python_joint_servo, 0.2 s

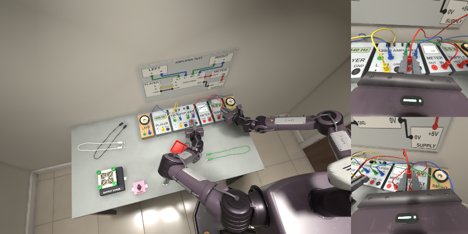R joints 73 20 -118 80 6 -39 -78, 643 20 965, 80 32 -51, 37 -93 0, 11. L joints 58 40 -124 77 40 -37 -91, 619 224 898, 93 -5 -37, -5 -100 0, 11. Torso joints 873. Base. Camera 85 419 2067, 45 -7 -89, -15 -99 0
right.servo_j([1.273, 0.354, -2.063, 1.403, 0.096, -0.680, -1.367])
right.gripper.move(0.011)
left.servo_j([1.021, 0.695, -2.158, 1.352, 0.703, -0.654, -1.583])
left.gripper.move(0.011)
torso.move(0.873)
base.move(0.000, 0.000, 0.000)

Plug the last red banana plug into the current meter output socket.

right.gripper.move(0.000)
left.gripper.move(0.000)
